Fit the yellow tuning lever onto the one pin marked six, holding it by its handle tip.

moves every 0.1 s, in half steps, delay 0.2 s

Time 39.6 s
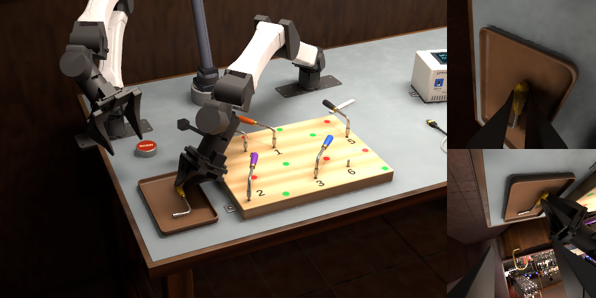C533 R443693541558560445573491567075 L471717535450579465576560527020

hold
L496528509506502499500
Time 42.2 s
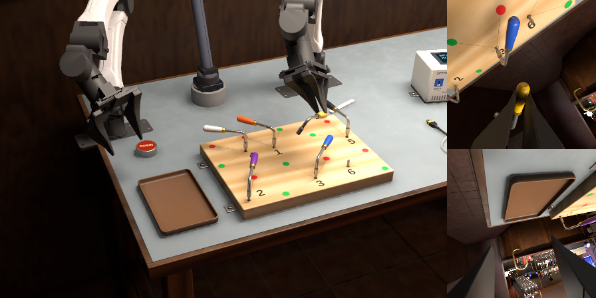C533 R443693541558560445573491567075 L556680552521570431579446470014

L592504549506502454500
L571506542504500464500
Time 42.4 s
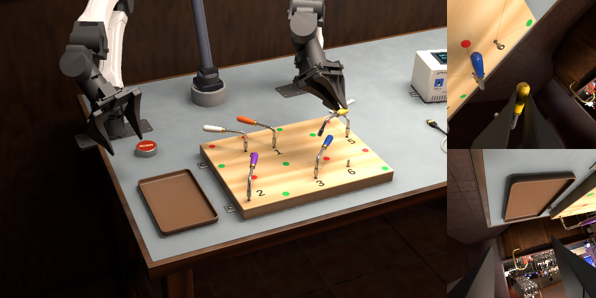C533 R443693541558560445573491567075 L568681557533566433565432466014

L557508536502498472500
L540504527499498480500
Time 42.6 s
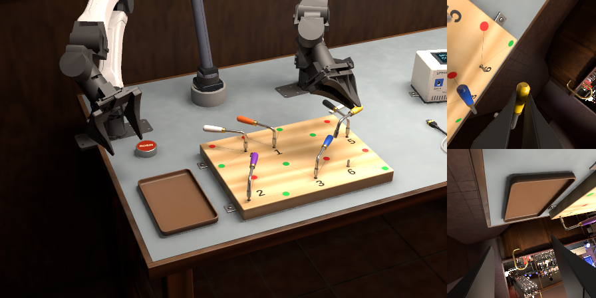C533 R443693541558560445573491567075 L576683562541563435555425462014

L529500517497498486500
L517494507
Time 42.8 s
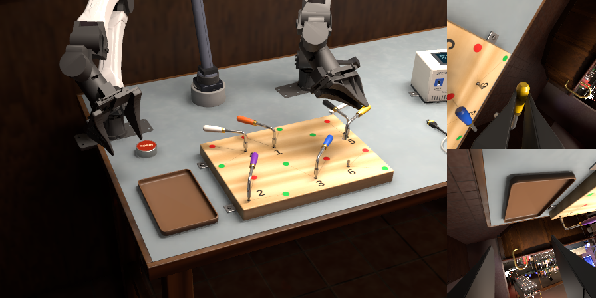C533 R443693541558560445573491567075 L580685565546561436549422461014

L511490504
hold
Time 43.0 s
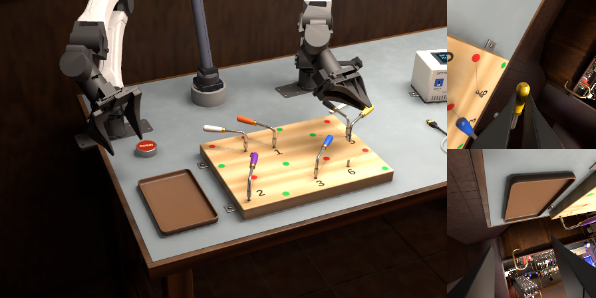C533 R443693541558560445573491567075 L582686567548560436546421460014

hold
L508502498494498496500
L511514495495498494500
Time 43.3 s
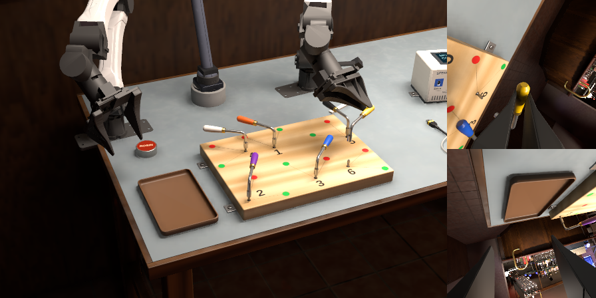C533 R443693541558560445573491567075 L582687567548560436546421460014

L512524494
L512530494497500495500
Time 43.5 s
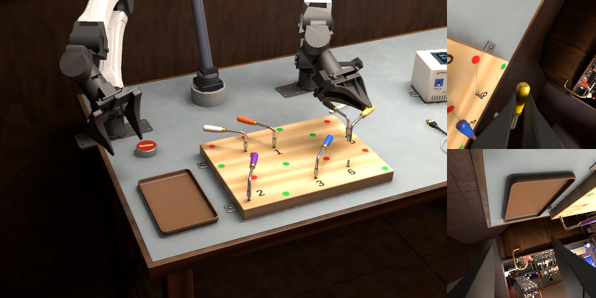C533 R443693541558560445573491567075 L582687567548559436546420461014

L510534497
L507530501502500495500
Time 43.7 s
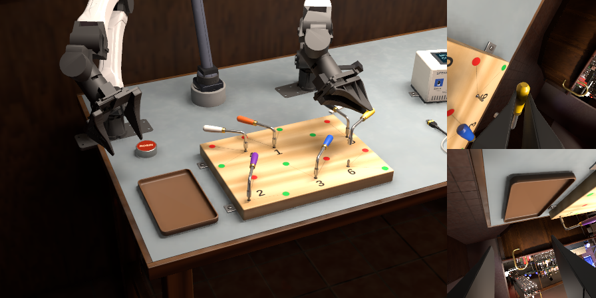C533 R443693541558560445573491567075 L583689566549558435545419461014

L506524499
L506518499
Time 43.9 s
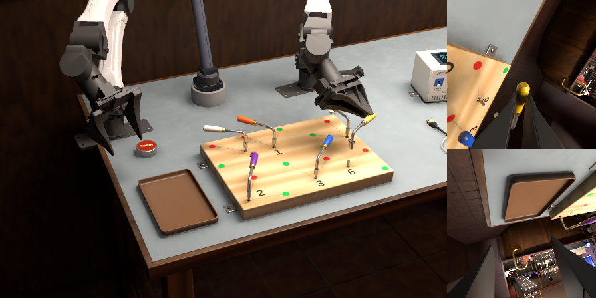C533 R443693541558560445573491567075 L584692566549557434544419462014

hold
hold
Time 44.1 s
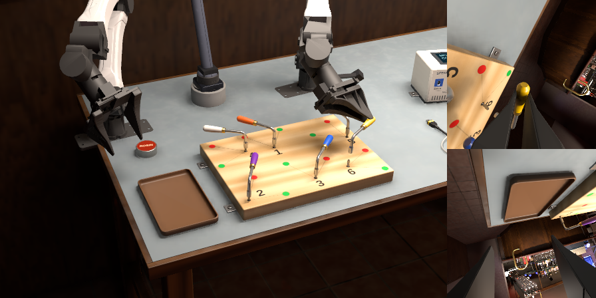C533 R443693541558560445573491567075 L584694566549557435543419461014

hold
L503506496499502498500
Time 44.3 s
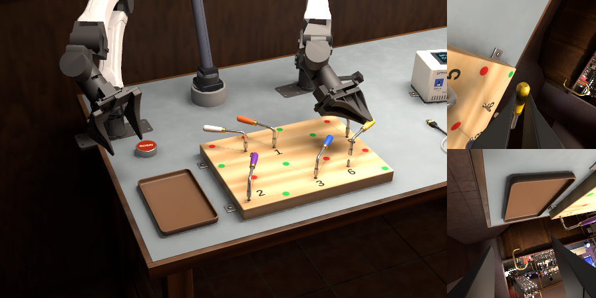C533 R443693541558560445573491567075 L584695566549557435543419461014

L500510496500502500500
L497512495501502502500
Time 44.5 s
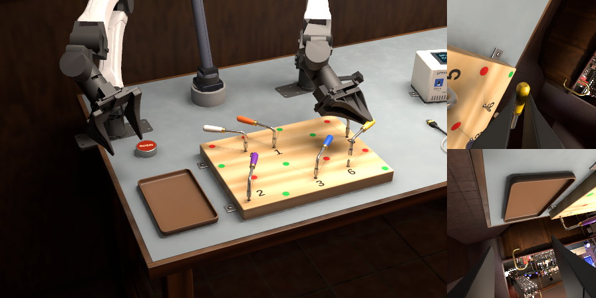C533 R443693541558560445573491567075 L584695566549557435543419461014

L498510496501502502500
hold
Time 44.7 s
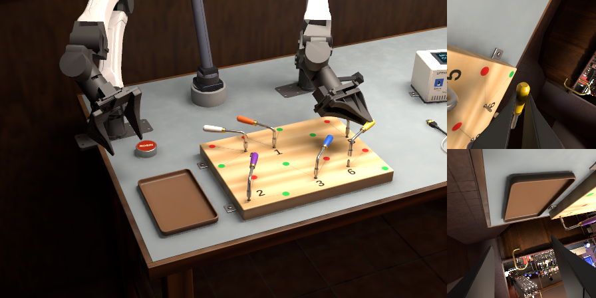C533 R443693541558560445573491567075 L583696566549557434543419460014

hold
L501510497
L501514497
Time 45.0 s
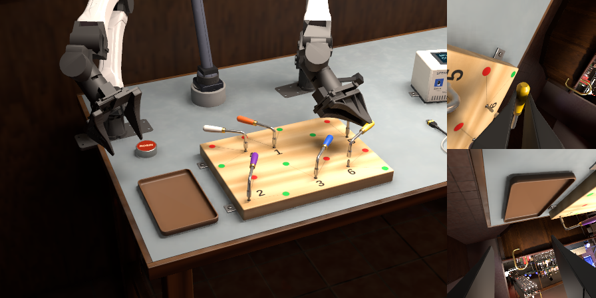C533 R443693541558560445573491567075 L583697565548558434543419460014

L502516499
L502514499
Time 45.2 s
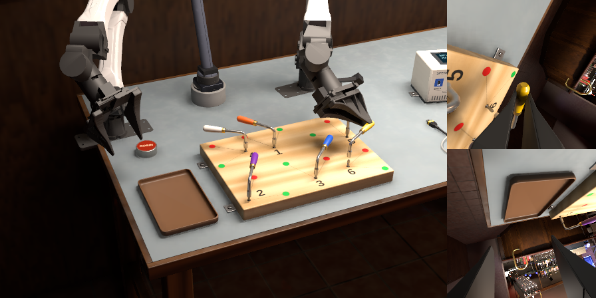C533 R443693541558560445573491567075 L583697565548558435543419460014

L501514497
L500514496
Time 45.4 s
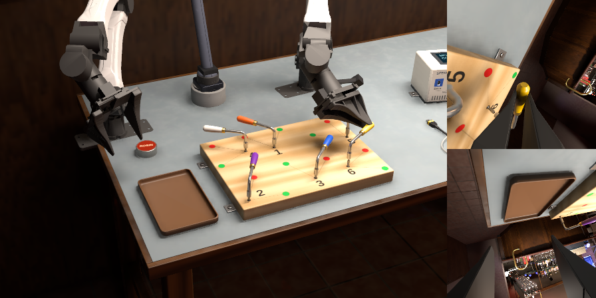C533 R443693541558560445573491567075 L583698565548558435543419460014

L500514496
L501516497
